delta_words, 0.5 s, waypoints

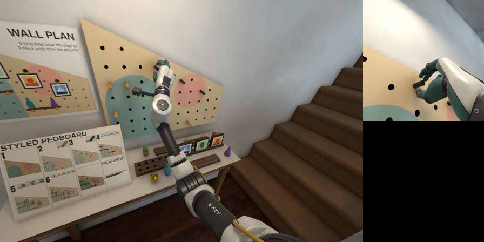R -100 130 644, -39 -4 92, 47 -87 17, 26, tips 15 26 124, 24 68 125, 6 67 125, -10 41 65, -22 39 58. Base. Head -40 26. Camera 647, 4 52 85, 100 -8 0

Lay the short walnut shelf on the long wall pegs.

R right 12 near 26 tipaway 0 open 1t500500500i500500500m500501500r500499501l501500501 B500500500
